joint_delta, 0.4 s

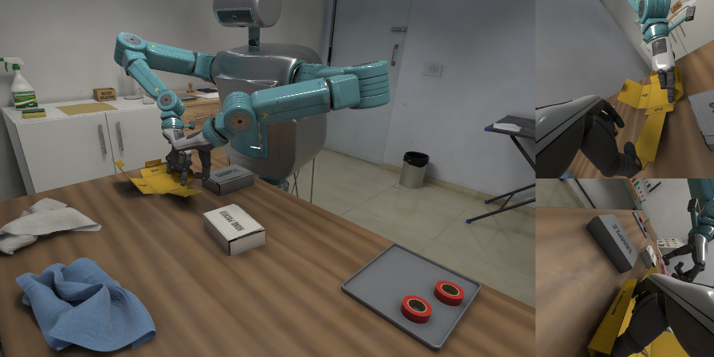R joints 120 21 -123 119 46 -33 42, 462 10 14, 28 -6 -96, 20 98 0, 60, tips 13 -3 124, 14 100 125, 7 44 73. L joints 120 60 -115 108 114 -33 -26, 539 185 87, 8 -16 -98, -49 85 -18, 18, tips 17 -23 106, 17 -69 107, 6 -44 74. Torso joints 187. Base. Camera 948 803 408, -69 -60 -40, -67 74 3

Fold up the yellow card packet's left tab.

R486510499497481507501497t502503500i501501500m500500501 L372493637365713345147501t500501500i500499500m501500501 B500500500
